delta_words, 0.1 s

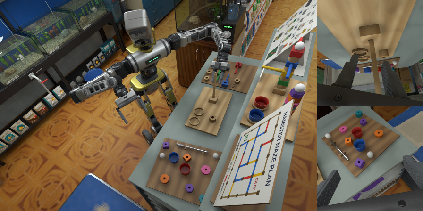R -240 764 607, 43 64 -63, -83 0 -56, 110. L 237 877 913, -31 71 -63, 71 -27 -65, 41. Base. Camera 1010, -12 75 65, 99 16 0

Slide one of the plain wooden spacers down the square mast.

R right 0 L right 2 up 3 away 12 tipnear 5 cw 7 tipright 4 open 5 B500500500
